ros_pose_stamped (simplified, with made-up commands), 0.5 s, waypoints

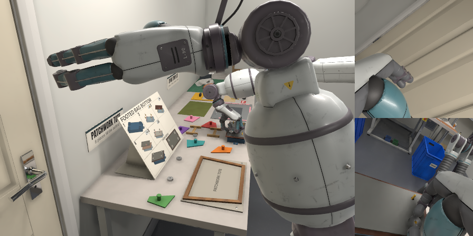R 685 -566 49, 0 -1 -100, -95 32 0, 10, tips 24 36 134, 26 78 136, 9 54 93. L 839 366 588, 89 -45 -9, -43 -88 19, 119, tips 21 14 152, 30 -130 154, 6 -130 154. Base. Camera 608 736 636, 26 -89 -36, -96 -28 -1
right_pose: {position: {x: 0.6851, y: -0.5665, z: 0.0486}, orientation: {x: 0.584, y: -0.812, z: 0.002, w: 0.004}}
right_gripper: {position: 0.0096}
right_thumb: {thumb_x: 0.0243, thumb_y: 0.0363, thumb_z: 0.1336}
right_index: {index_x: 0.0262, index_y: 0.0784, index_z: 0.1358}
right_middle: {middle_x: 0.0088, middle_y: 0.0541, middle_z: 0.0931}
left_pose: {position: {x: 0.8390, y: 0.3658, z: 0.5877}, orientation: {x: 0.731, y: -0.101, z: 0.638, w: 0.221}}
left_gripper: {position: 0.1190}
left_thumb: {thumb_x: 0.0214, thumb_y: 0.0135, thumb_z: 0.1519}
left_index: {index_x: 0.0299, index_y: -0.1296, index_z: 0.1536}
left_middle: {middle_x: 0.0058, middle_y: -0.1301, middle_z: 0.1545}
base: {forward: 0.0000, left: 0.0000, turn_left: 0.000}

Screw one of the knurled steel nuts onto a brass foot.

right_pose: {position: {x: 0.6862, y: -0.5672, z: 0.0479}, orientation: {x: 0.268, y: -0.963, z: 0.004, w: 0.003}}
right_gripper: {position: 0.0000}
right_thumb: {thumb_x: 0.0243, thumb_y: 0.0411, thumb_z: 0.1312}
right_index: {index_x: 0.0272, index_y: 0.0719, index_z: 0.1330}
right_middle: {middle_x: 0.0089, middle_y: 0.0539, middle_z: 0.0870}
left_pose: {position: {x: 0.8390, y: 0.3659, z: 0.5877}, orientation: {x: 0.730, y: -0.105, z: 0.637, w: 0.224}}
left_thumb: {thumb_x: 0.0213, thumb_y: 0.0135, thumb_z: 0.1519}
left_index: {index_x: 0.0299, index_y: -0.1295, index_z: 0.1536}
left_middle: {middle_x: 0.0058, middle_y: -0.1300, middle_z: 0.1545}
base: {forward: 0.0002, left: 0.0000, turn_left: 0.000}
